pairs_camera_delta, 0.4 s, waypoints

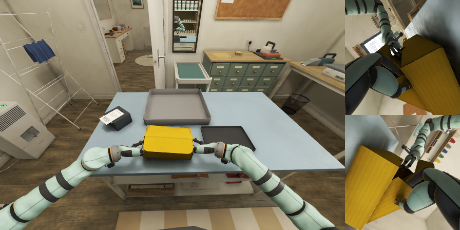R 87 116 548, -47 -39 79, -88 19 -43, 0, tips 10 33 102, 17 43 104, 4 44 103. L -124 124 540, 42 -40 82, -91 -18 38, 0, tips 11 -33 102, 17 -41 104, 2 -44 105. Base. Head -5 34. Camera 555, 1 -74 -68

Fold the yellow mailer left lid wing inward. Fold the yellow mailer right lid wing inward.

R: position x=-4 y=-6 z=+0 rotation rx=-4.6 ry=+1.1 rz=-2.4 thumb thumb_x=+11 thumb_y=+25 thumb_z=-13 index index_x=-1 index_y=-21 index_z=-11 middle middle_x=+0 middle_y=-2 middle_z=-1 | L: position x=-5 y=+1 z=+4 rotation rx=-4.3 ry=+1.1 rz=-1.8 thumb thumb_x=+6 thumb_y=-23 thumb_z=-11 index index_x=-2 index_y=+23 index_z=-15 middle middle_x=+2 middle_y=+7 middle_z=-4 | base forward=+0 left=+0 turn_left=+0.0 | head pan=+0.0 tilt=+0.1
